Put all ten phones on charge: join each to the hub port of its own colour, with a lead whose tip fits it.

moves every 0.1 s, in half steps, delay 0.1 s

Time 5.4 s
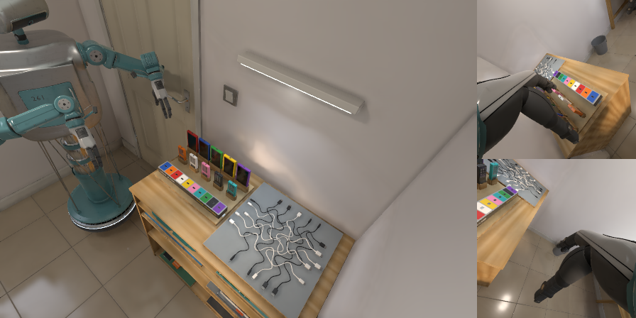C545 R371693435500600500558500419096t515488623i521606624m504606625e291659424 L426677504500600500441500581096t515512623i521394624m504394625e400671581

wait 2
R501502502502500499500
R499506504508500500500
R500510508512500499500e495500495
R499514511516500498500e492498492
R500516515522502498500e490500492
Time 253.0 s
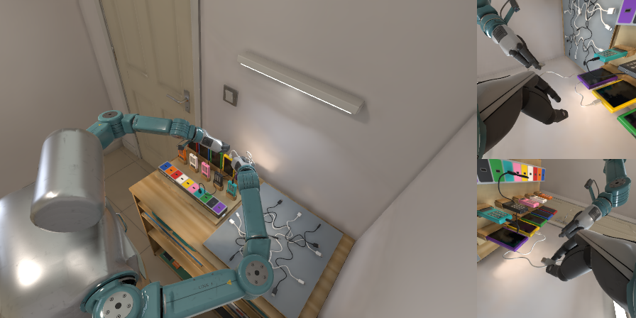C545 R531680428556547568422500563002t517536624i517560626m507545563e527662310 L504685457552555565422500562011t515472625i516435626m506457574e391664453

hold
B497503508
B492508524
B486513542
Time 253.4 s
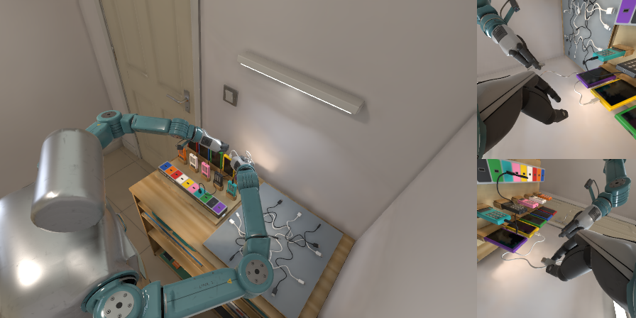C545 R529680430554547569421500561002t517536624i517560626m507545563e526662311 L501685459551555566421499561011t515472625i516435626m506457574e389664453

B482516552
B482517553
B485515546
Rt503523491i503474488 B490510531
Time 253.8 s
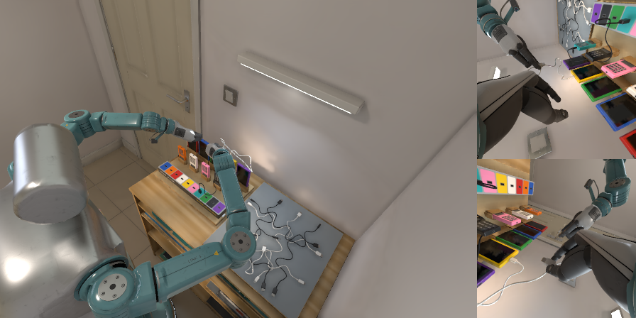C545 R496680449542547578412500547002t517536624i517560626m507545563e515662333 L464685473539555574412500547011t515472625i516435626m506457574e354664448

hold
hold
hold
hold
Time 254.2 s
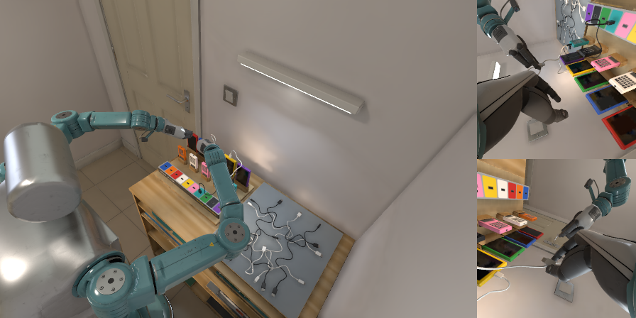C545 R493680451540547578411500546002t517535624i517560625m507545563e513662335 L461685474538555575411500545011t515472625i516435626m506457574e350664447

hold
hold
hold
hold
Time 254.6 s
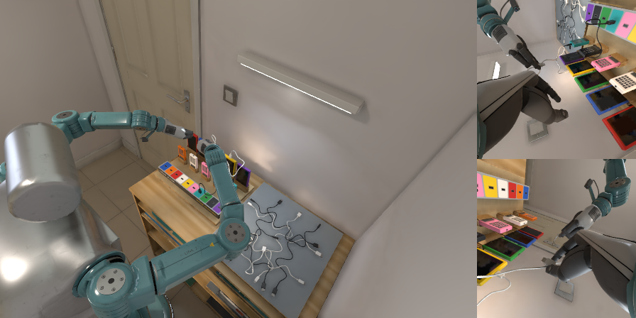C545 R493680451540547578411500546002t517535624i517560625m507545563e513662335 L461685475538555575411500545011t515472625i516435626m506457574e351664447

R494502501497500501500 L494502498
R489506502495502504500 L487504498500502500500
R481514504490504508500 L478510497500504500500
R472520505483506510500 L469514496500506500500
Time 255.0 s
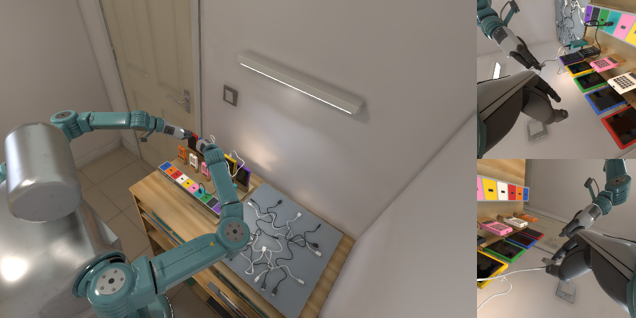C545 R492681451540550577411500546002t517535624i517560625m507545563e513661336 L459686474538555574411500546011t515472625i516435626m506457574e349664447

R464526507479510513500 L458518494500510500500
R456530509476510515500 L447520493500512500500
R450534510473510518500 L442524493500512500500
R450536510471512519500 L442524493500510500500
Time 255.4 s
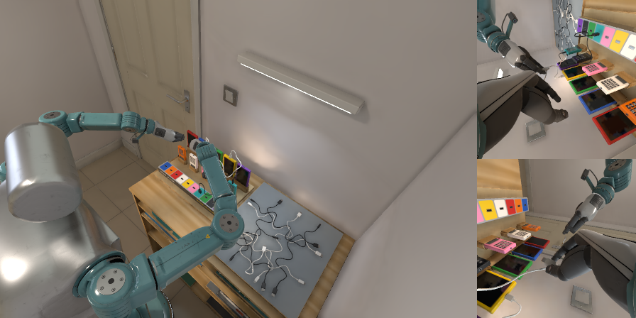C545 R483688453539565565415499552002t517535624i517560625m507545563e509661342 L449690473544555572415500552011t515472625i516435626m506457574e339664446

R450538510471512519500 L443524491500510500500
R451538508473510518500 L443524491500512500500
R452542504478510514500 L448528492501510498500
R453548498484508509500 L457532493502508497500
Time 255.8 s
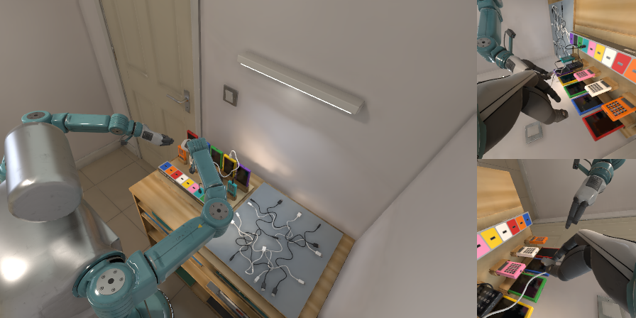C545 R472697454533582547419499559002t517535624i517560625m507545563e501661351 L437695471549554568419500559011t515472625i516435626m506457574e326663442

R457558488497506501500 L465540491506508494500
R461568479506504494500 L473544494510506492500
R465576469516502487500 L481550492513502492500
R468580464522502481500 L489554491514500490500
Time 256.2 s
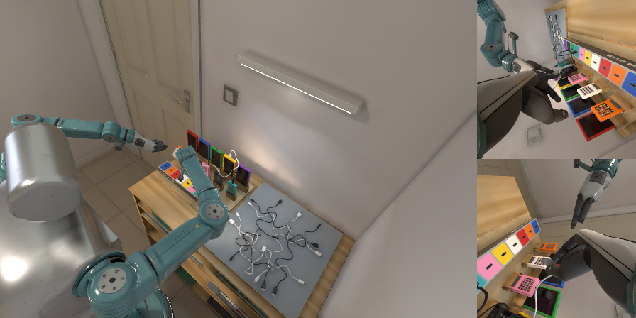C545 R463712450538580546422500563002t517535624i517560625m507545563e499670351 L430704469555546569422500562011t515472625i516435626m506457574e317665437

R475580469527500482500 L493556488515500488500
R483574479529500481500 L495556489516500487500
R494564491528502483500e484578470 L494556491516500487500
R502556501527502485500e478570471 L491556492515500488500
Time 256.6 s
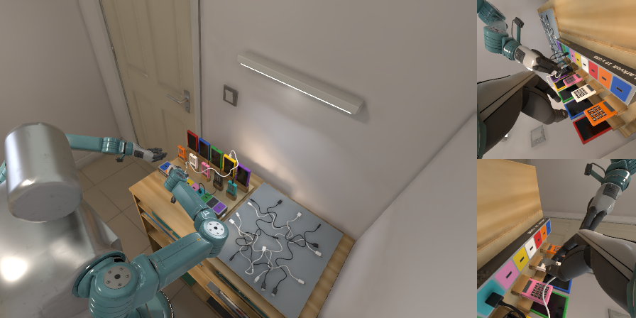C545 R459726445546566559422498563002t517535624i517560625m507545563e498683346 L430714467559535573422500563011t515472625i516435626m506457574e316676433

R509546508523502487500e476560474 L492550494514500490500
R511536509519502489500e477550480 L493540496510500492500
R509522508514500493500 L495528497506500494500
R505514503511500495500 L497518498505498496500
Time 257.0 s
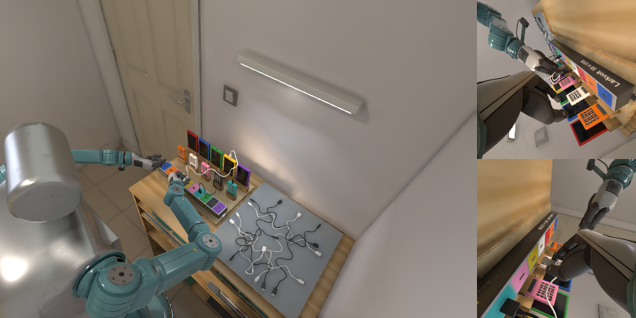C545 R461734447552552567423495564002t517535624i517560625m507545563e494695341 L428723466561524575422500563011t515472625i516435626m506457574e314689426

R502506501t502524490
hold
hold
hold
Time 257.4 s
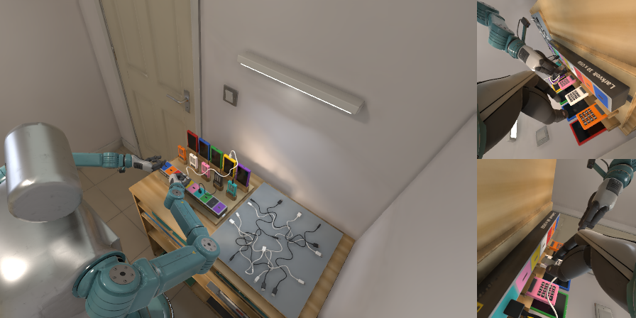C545 R461735448553549569423494564002t517535624i517560625m507545563e492699339 L428725466561522576422500562011t515472625i516435626m506457574e314693423

hold
R500500500
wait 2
R500510500494494494500
R499518497493490488500
R501516498496492492500
R501512498498496499500
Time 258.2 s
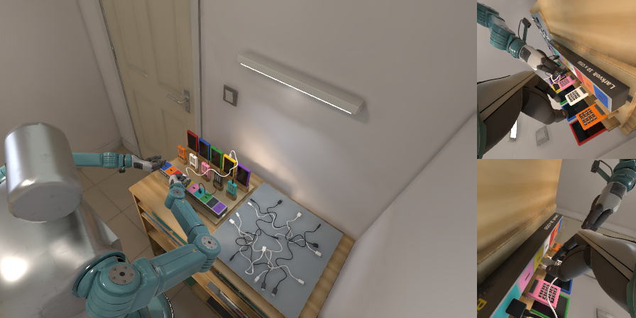C545 R461737447553549570421499561002t517535624i517560625m507545563e493697340 L428725466561522576422500562011t515472625i516435626m506457574e314693423

R501508498504500505500
R501508498506500509500
hold
hold
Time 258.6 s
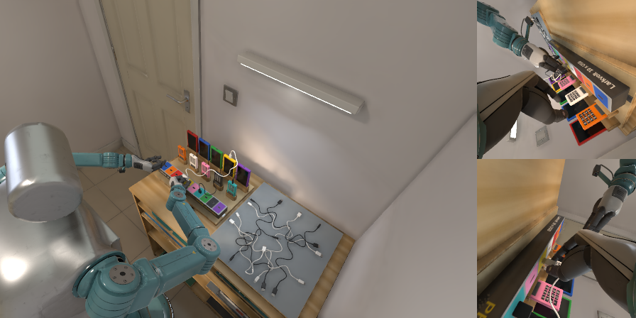C545 R461739447551549571420496560002t516535624i517560625m507545563e492699338 L428725466561522576422500562011t515472625i516435626m506457574e314693423

hold
hold
hold
R500504500
hold
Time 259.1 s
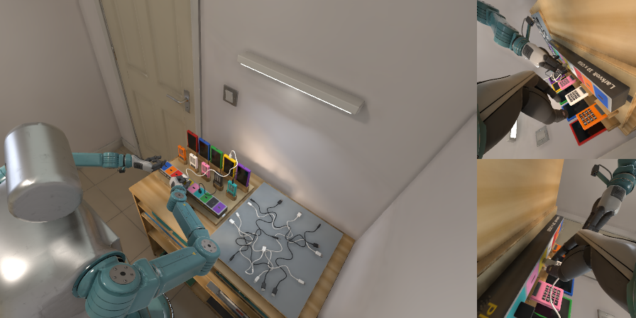C545 R461739447550549572420495559002t516535624i517560625m507545563e492699338 L428725466561522576422500562011t515472625i516435626m506457574e314693423

R498506499
R498508499
hold
hold
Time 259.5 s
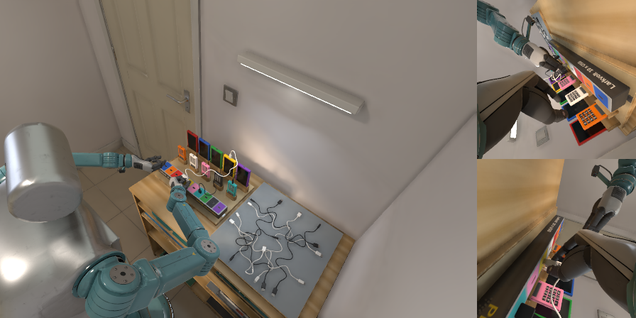C545 R461740447550549572420495559002t515535624i517560625m507545563e492700338 L428725466561522576422500562011t515472625i516435626m506457574e314693423

R503506499
R503508499
R501510498
R501512498
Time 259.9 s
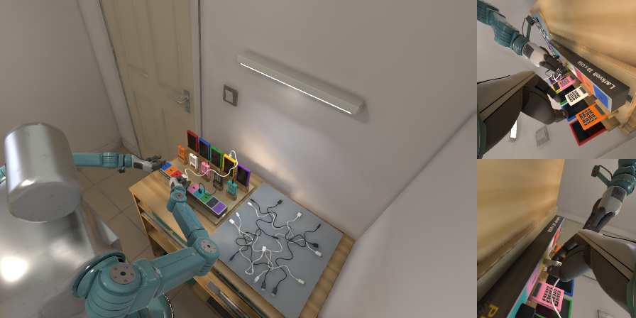C545 R461740447550549572420495559002t515535624i517560625m507545563e492700338 L428725466561522576422500562011t515472625i516435626m506457574e314693423

R501512498
hold
hold
R504512501t507527489i505471486
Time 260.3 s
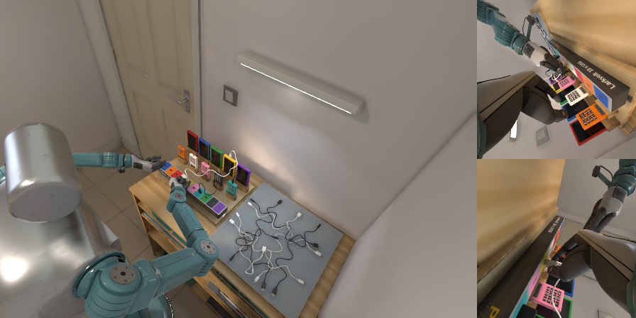C545 R461740447550548572420495559002t514536624i517560625m507545563e491700338 L428725466561522576422500562011t515472625i516435626m506457574e314693423

Rt507528488i505470485
R504512498499500502500
R501512496t508528488
R502514497
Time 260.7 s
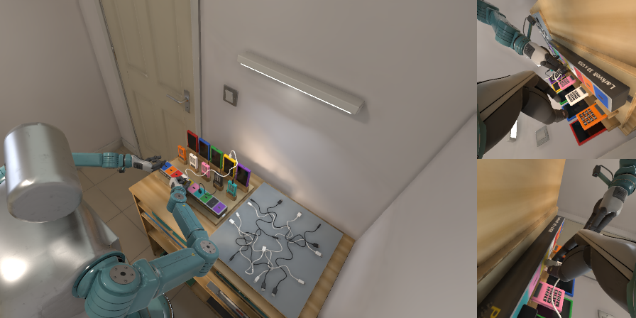C545 R461740447550548572420494559002t514536624i516560625m507545563e491701337 L428725466561522576422500562011t515472625i516435626m506457574e314693423

hold
hold
hold
R503512499
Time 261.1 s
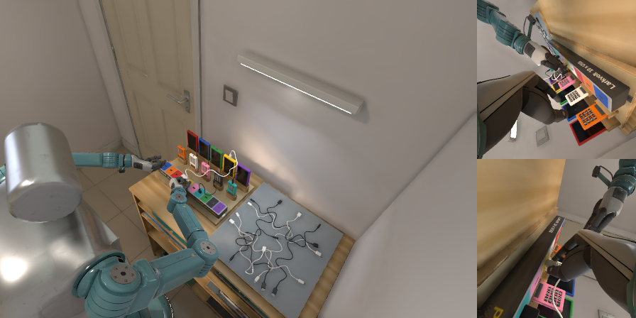C545 R461741447549548572420494559002t514536624i516560625m507545563e491701337 L428725466561522576422500562011t515472625i516435626m506457574e314693423

R503512499499502502500
R501512498
R499512497
R499512497
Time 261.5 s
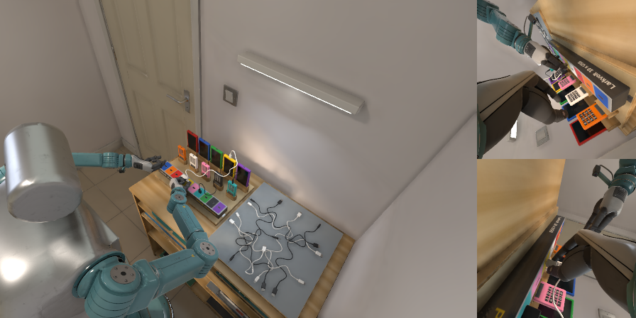C545 R461741447550548572420493560002t514536624i516560625m507545563e491702337 L428725466561522576422500562011t515472625i516435626m506457574e314693423

R501514498
hold
R501512498
hold
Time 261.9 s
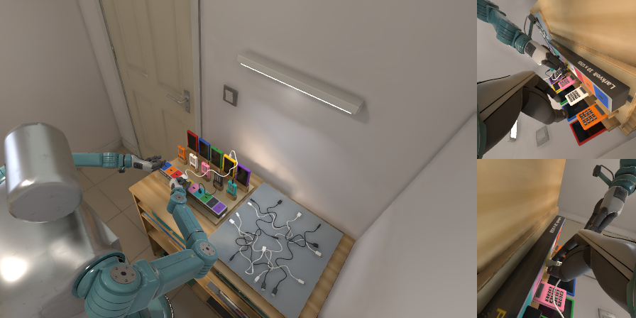C545 R461741447550548572420493560002t514536624i516560625m507545563e490702337 L428725466561522576422500562011t515472625i516435626m506457574e314693423

hold
R500508500t505515495i503484494
R502504501t499500500i500499500
Rt500499500i500501500
R500502500500500500500t500499500i500501500
R499494502499502497500t501499500i500502500
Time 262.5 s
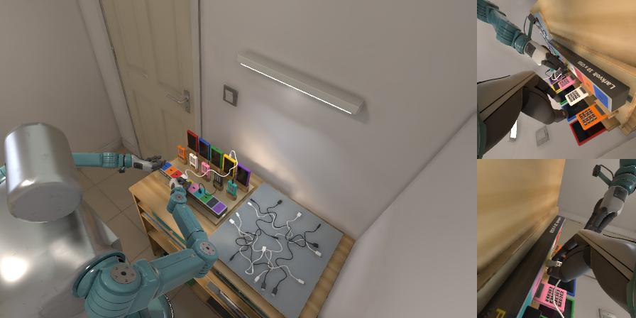C545 R461742447550549572420494560005t513534624i515561626m507545563e491702337 L428725466561522576422500562011t515472625i516435626m506457574e314693423

R497484501497504493500t501498500i500502500
R496480499497504491500t501494500i500505500m500499504
R496482499497504491500i500503500
R497488501t501497500m500499508
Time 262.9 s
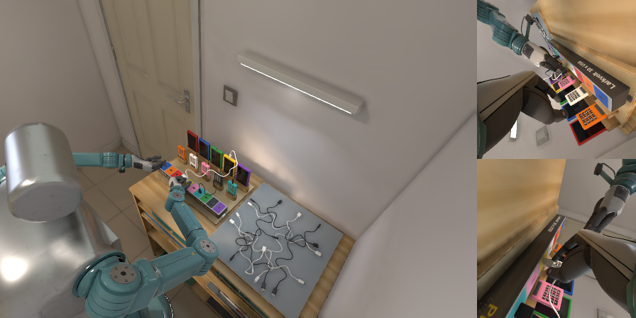C545 R461739447553548570421498562009t514531624i516564626m507544564e491700339 L428725466561522576422500562011t515472625i516435626m506457574e314693423

hold
Rm500501504
Rm500500502
Rm500500502
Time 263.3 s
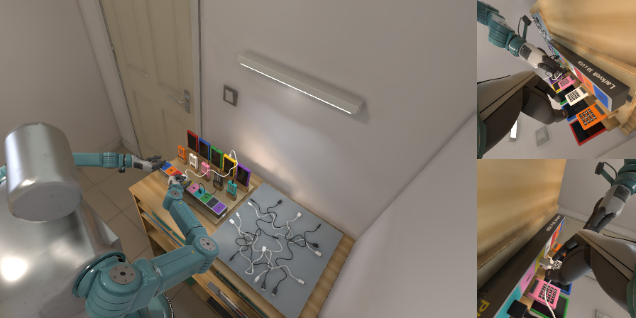C545 R461737447555547569422500562012t515528624i516566626m507544571e491699340 L428725466561522576422500562011t515472625i516435626m506457574e314693423

hold
Rm500500502
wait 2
R496496495t500498500i499502500 L505496496499502502500t500503500i499496500
R492490490 L509490489498502503500
R487476484t500498500 L518478481495502504500
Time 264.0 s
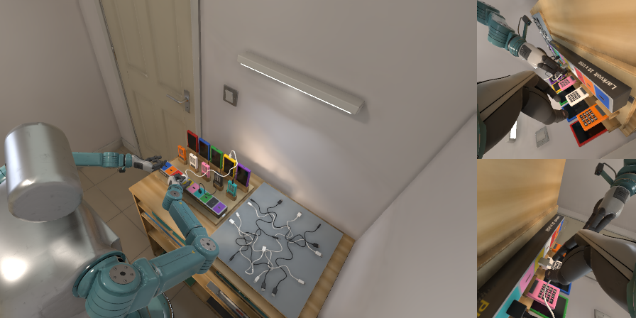C545 R460737446555547569422500562013t515527624i515567626m507543574e491699339 L428724465561523576422500563014t515473625i515433626m506456574e315692424

R486462478 L526470472494504506500i500499500
R491450474e526476498 L533462465493506507500
R501442469499502502500 L538458461492506509500
R520444460495504504500 L538454458491506511500
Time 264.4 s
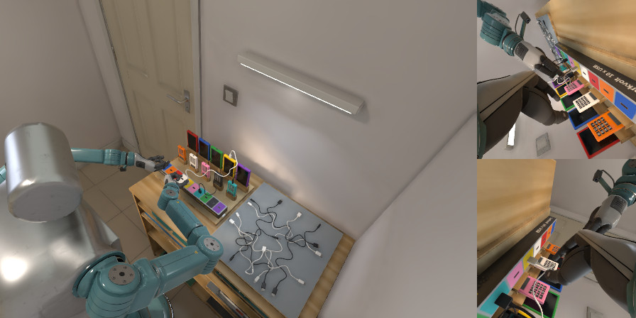C545 R458728441555547569422500562015t515526624i515568626m507543574e495697338 L434717459562529573424499565016t515475625i515431626m506456574e317689428

R540452452493504507500 L539454456489506509500
R559468441489504509500 L539454456490506508500
R570480431488506511500 L541454457490506508500
R575486428488506511500 L541454457491506511500
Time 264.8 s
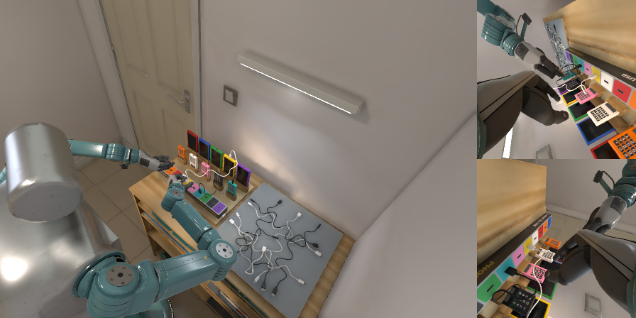C545 R467720430554554564424500565015t515526624i515568626m507543574e505690331 L443708450563539568427499568016t515475625i515431626m506456574e323684434

R576488426487506513500e553456420 L541454457491506511500
R576488426487506513500e548448417 L541454457492506509500
R576488426487506513500 L541454457490506508500
R576488426488506511500 L539454459489504509500
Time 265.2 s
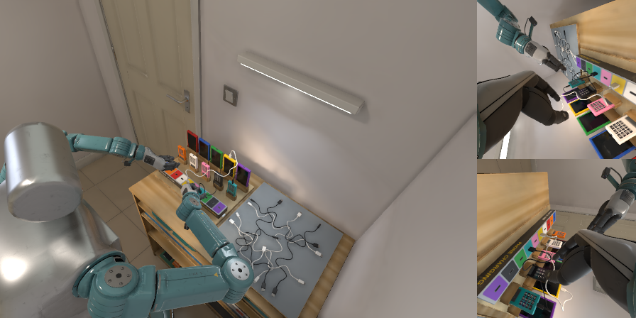C545 R483717413551565556427499568015t515526624i515568626m507543574e517681314 L451699440562547562430499571016t515475625i515431626m506456574e334682439

R576488426488506511500 L539454459489504509500
R576490426487506513500 L539454459492506509500
R575488428487506513500 L539454459492506509500
R568488435489504509500 L536460464492504509500
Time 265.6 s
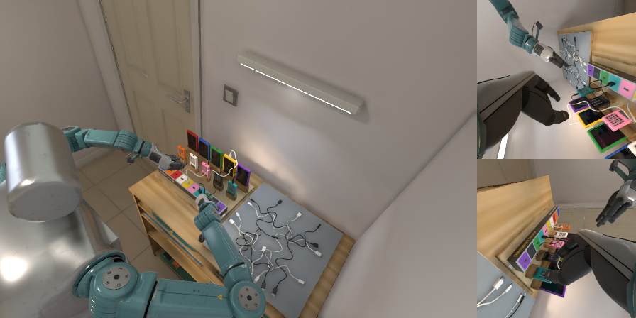C545 R499715397547574548430499571015t515526624i515568626m507543574e522670295 L460689431561556556433499574016t515475625i515431626m506456574e348679443

R556492446490504508500 L530466470493504507500
R540494462491504506500 L520476477495504504500
R524496478 L513484487496502502500
R512498489
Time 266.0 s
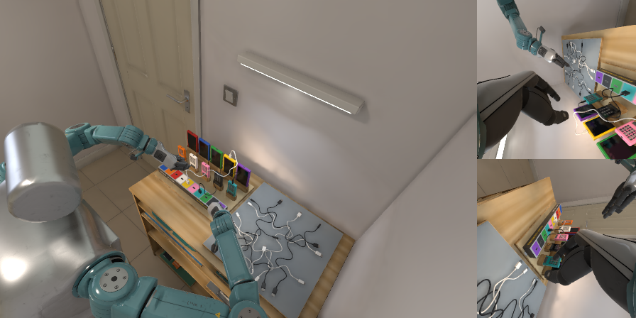C545 R510713386544579542432500573015t515526624i515568626m507543574e522663282 L465683425559561552435499576016t515475625i515431626m506456574e360675445

R505500496499500502500
L500500500
hold
hold
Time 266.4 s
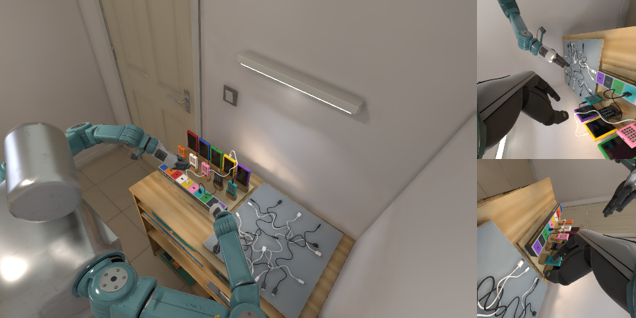C545 R511713386544580541432500573015t515526624i515568626m507543574e522662280 L466682425559562552435500576016t515475625i515431626m506456574e361675445

Rt500496501i500506501
Rt500485502i500518502
Rt500472501i500529500
Rt501468498i501529497
Rt501477497i501519496
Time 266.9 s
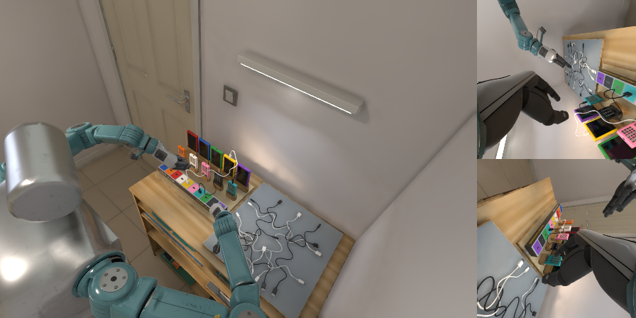C545 R511713386544580541432500573039t515511627i515587628m507543574e522662280 L466682425559562552435500576016t515475625i515431626m506456574e361675445

hold
hold
hold
hold
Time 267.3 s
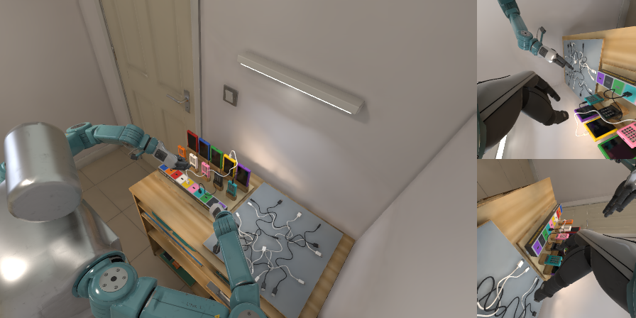C545 R511713386544580541432500573070t516489623i515605624m507543574e522662280 L466682425559562552435500576016t515475625i515431626m506456574e361675445

Re498512499
Re496526499
Re493536496
Re492538497
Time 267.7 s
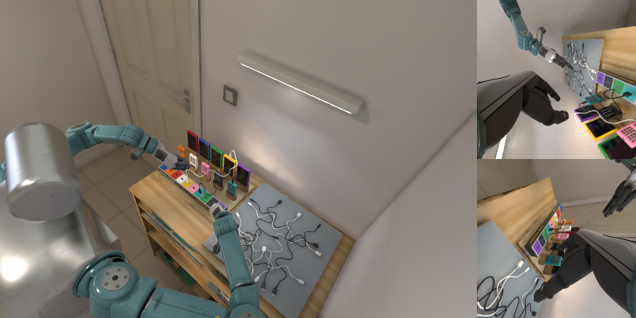C545 R511713386544580541432500573071t516488623i515605624m507543574e521664280 L466682425559562552435500576016t515475625i515431626m506456574e361675445

Re491540496
R500500500e489542498
Re487544501
Re484546502
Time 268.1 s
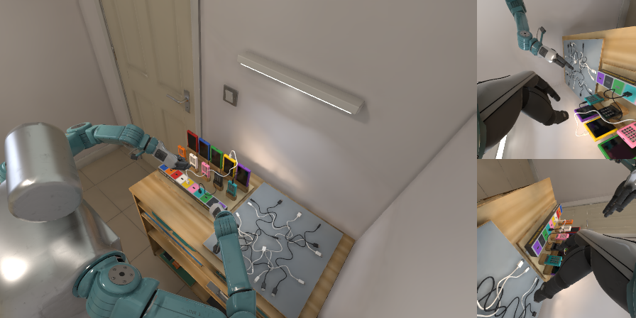C545 R511713386544580541432500573071t516488623i515605624m507543574e519675279 L466682425559562552435500576016t515475625i515431626m506456574e361675445

Re482550502
Re479554505
Re477558509
Re472560513
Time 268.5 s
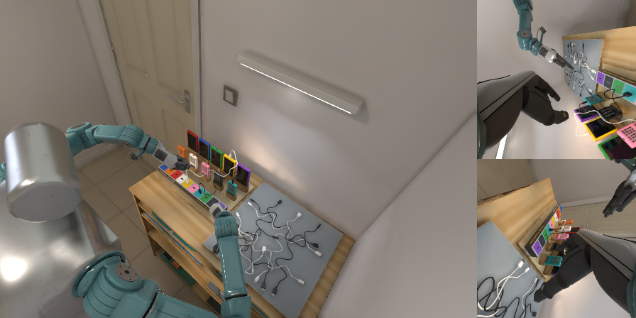C545 R511713386544580541431500573071t516488623i515605624m507543574e516683280 L466682425559562552435500576016t515475625i515431626m506456574e361675445

Re467564517
Re461566522
Re457566529
Re454564532
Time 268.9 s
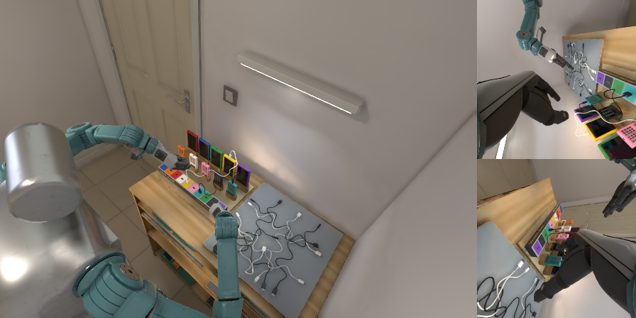C545 R511713386543580542431499573071t516488623i515605624m507543574e509697283 L466682425559562552435500576016t515475625i515431626m506456574e361675445

Re469542525
hold
hold
hold
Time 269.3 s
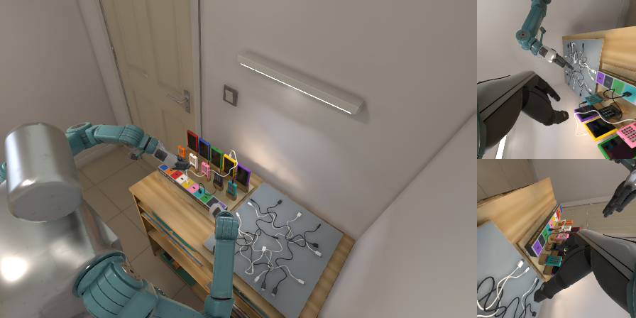C545 R511713386544580542431499573071t516488623i515605624m507543574e502706287 L466682425559562552435500576016t515475625i515431626m506456574e361675445

hold
R502500501500504500500t500508501i500496501
R503500499501508503500t500514501i500491501
R506498499502514508500t500514499i500487501
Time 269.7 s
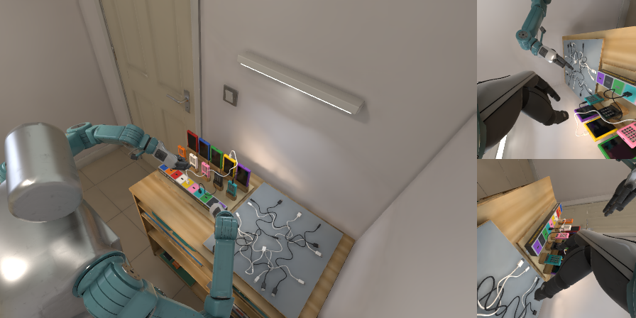C545 R511713386544580540434499575061t516496624i515600626m507543574e502706287 L466682425559562552435500576016t515475625i515431626m506456574e361675445

R508498498502520511500t499512494i499490499
R514498497502526516500t499511487i499490491
R514498497502530518500t500511484i500488483
R517496497504534519500t501510488i501490484
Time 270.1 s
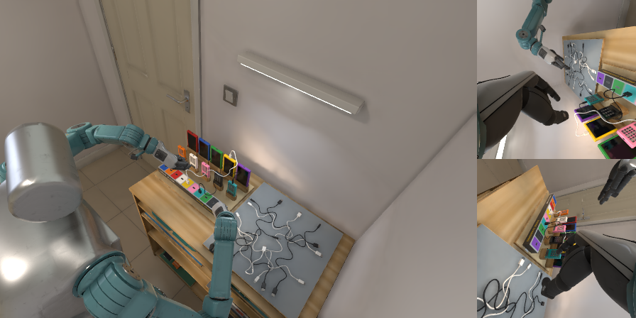C545 R513713385542584535446493584038t515511615i515585621m507543574e501707288 L466682425559562552435500576016t515475625i515431626m506456574e361675445

R517498497505534518500t502512494i502491491
R517498497505534518500t501510498i502490497e481518511 L499500502
R514498497504532519500t500504499i501495499m500500499
R515496496504532519500t499498500m499500500
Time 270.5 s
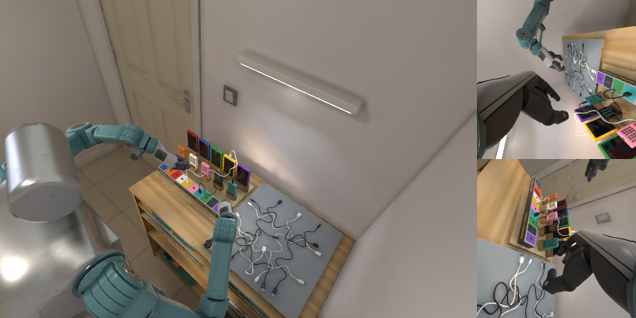C545 R516713384538588528470484594019t517523607i517571608m507543574e498710289 L466682425559562552435500576016t515475625i515431626m506456574e361675445

R517498497502534518500t500499500i500498500
R517496497502534518500
R517496497502534518500t501503500i500499500
R517498497505534518500t501507498i501493498m501500499 L500498500
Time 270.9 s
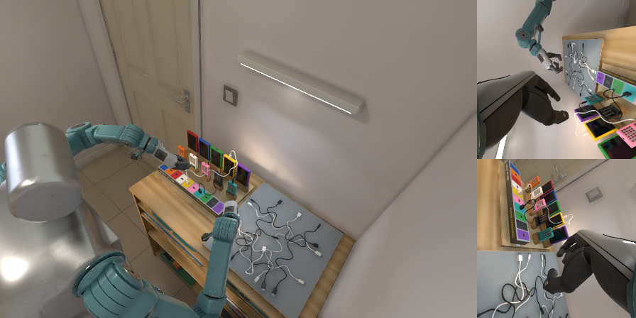C545 R520712383530593520500479598018t517523607i517569607m506543574e495713293 L466682425559562552435500576016t515475625i515431626m506456574e361675445

R518498495505534518500t500502500i500499500m501500500
R516498494502532518500t500503499i500496499m500500499
R517496497502532518500t500498501i500503501m500500501
R517498497504534519500i500502501
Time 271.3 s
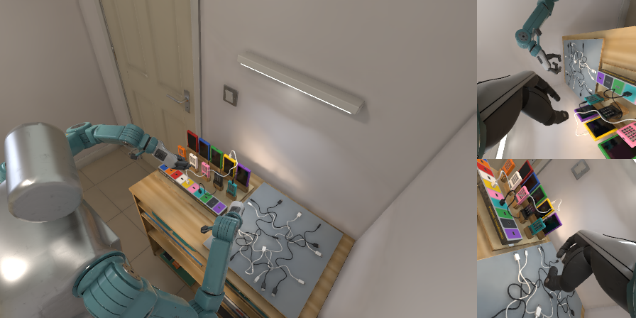C545 R523712382522596517524478595012t517527606i518566607m506543573e493715296 L466682425559562552435500576016t515475625i515431626m506456574e361675445

R518498495504534519500
R518498495502532518500
R518498495503532517500
R517498497505534518500 L501500503498498499500
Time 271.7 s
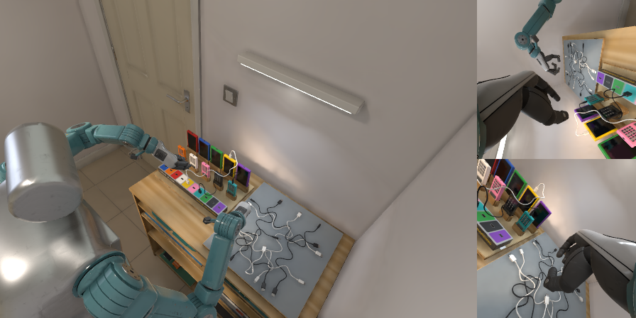C545 R526711381512598515549481585015t517525607i517568608m506543574e492716301 L466682425559562552435500576016t515475625i515431626m506456574e361675445

R517498497504534519500
R516498494502534518500
R516498494502534518500
R516500494502532518500
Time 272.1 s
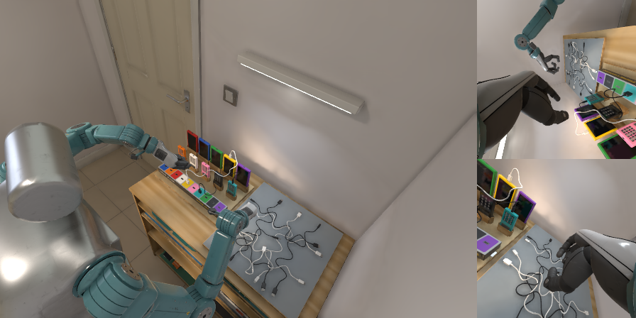C545 R529711380502599516571487569016t517525607i517568608m506543574e490716306 L466682425559562552434501575016t515475625i515431626m506456574e361675445

R518500495502532518500
R519502493503534517500
R520506492503536514500
R521514487502536508500
